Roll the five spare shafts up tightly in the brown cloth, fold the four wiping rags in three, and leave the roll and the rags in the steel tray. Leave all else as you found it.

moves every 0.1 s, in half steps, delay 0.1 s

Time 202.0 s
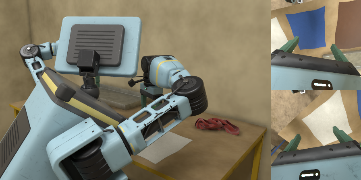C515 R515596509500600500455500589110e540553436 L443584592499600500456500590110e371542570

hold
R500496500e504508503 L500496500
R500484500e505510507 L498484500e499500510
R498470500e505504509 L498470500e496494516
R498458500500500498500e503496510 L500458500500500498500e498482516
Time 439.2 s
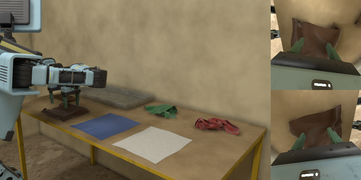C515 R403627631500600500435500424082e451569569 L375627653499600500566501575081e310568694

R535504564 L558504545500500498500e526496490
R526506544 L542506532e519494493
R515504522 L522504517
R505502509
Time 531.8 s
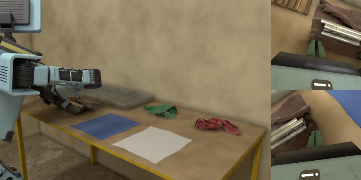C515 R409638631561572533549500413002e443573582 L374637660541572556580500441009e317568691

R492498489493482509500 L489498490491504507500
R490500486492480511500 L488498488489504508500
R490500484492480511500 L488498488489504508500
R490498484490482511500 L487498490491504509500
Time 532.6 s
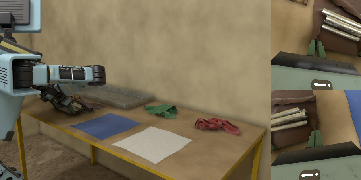C515 R404637626537584539572500431002e450567572 L369636655535584541576499436009e311564694

R497500490493490505500 L491500495495502505500
R499500494495494503500 L492500497497500506500
hold
R503502496498500500500 L496500501500500502500
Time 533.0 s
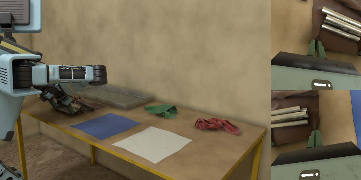C515 R404637625533586538576501435002e452566570 L368636654533586538576499435009e311563694

hold
R503500496
hold
hold
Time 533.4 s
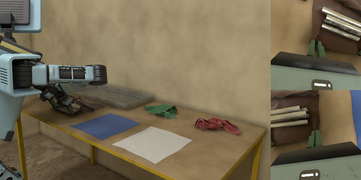C515 R403636624532587538576501435002e452566569 L368636654534587537575499434009e310563694

hold
hold
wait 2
R504500499496500501500 L499498504497500506500
R506498501489500506500e503482496 L501494506493500509500
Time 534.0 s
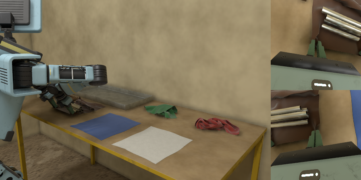C515 R403636624532587538576501435002e452566569 L368636654533587537575499434009e310563694

R508494503482500512500 L503488508486498514500
R507490505477502517500 L504484511479498519500
R509488505475502521500 L508480513476500523500
R511488508472500522500 L510478516474500525500
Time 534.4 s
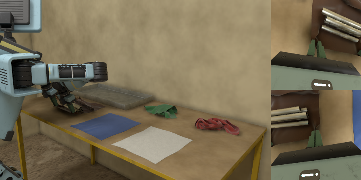C515 R404635626522594526576500435002e453562568 L369633655523594526576499435009e308559695

R513490508472500522500 L512480516474500525500
R513490510471500522500 L514482518472500524500
R513492510471500522500 L514486518472500524500
R513494510472500522500 L515488520474500525500
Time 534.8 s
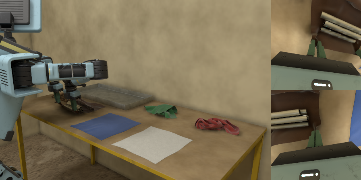C515 R406632628506600507576500435002e453559567 L372629658506600506576499435009e306556696

R513494510472502522500 L515490520474500525500
R513496510471500522500 L515492520474500525500e521506493
R514498512471500522500 L515494520474500525500e528508490
R514498512472500522500 L515496520474500525500e534514487
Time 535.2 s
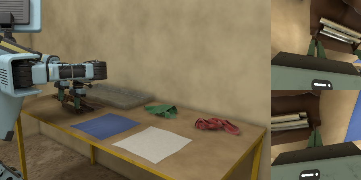C515 R408631630489598487576500435002e452560570 L376627662489598487576500435009e310557695

R514500512472500522500 L515500520474500525500e539522483
R514502512471500522500 L515504522474502525500e546526478
R512504512471500522500 L515508522474502525500e548528473
R513508510472500522500 L513510522474500523500
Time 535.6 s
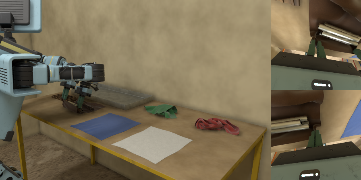C515 R411631634472591468575500434002e448564577 L379627666472590468576500435009e318561691

R513508508472498522500 L513514520474500523500
R511508508475498521500 L512516518477502521500
R507508505480498515500 L506514513483502518500
R506506503487500508500 L503508508490502513500
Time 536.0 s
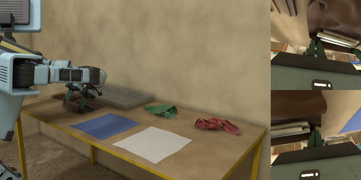C515 R413632636458578453575501434002e441570585 L383630670460578452576499435009e330569684

R502502498493500503500
L497502504498500502500
R502502498498498500500 L497502504
R502502498
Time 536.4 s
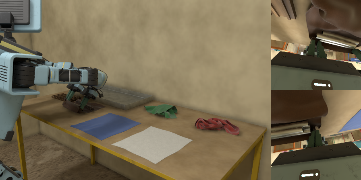C515 R413632636456575450575501434002e437572588 L383630670457574449576499435009e334571680

hold
hold
hold
hold
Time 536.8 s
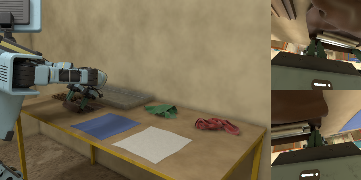C515 R413632636456574450576501435002e437572589 L383630670457574449576499435009e334571679

hold
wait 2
R504500501 L499500504
R508500503500500498500 L501500506502502500500
R509500505 L503500510504502501500
